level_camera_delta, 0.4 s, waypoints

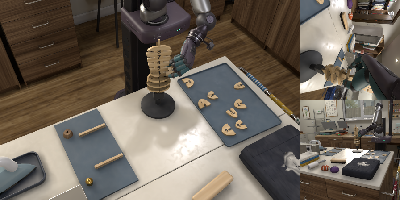R 89 863 904, -81 57 -14, 17 1 -98, 23, tips 16 20 124, 16 71 125, 7 45 63, -10 42 56, -22 42 51. Base. Camera 1950, 1 75 66, 100 -1 0

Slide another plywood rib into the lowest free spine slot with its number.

R501499500498500500510t500492500i500508500m500500502r500499502l500499502 B500500500
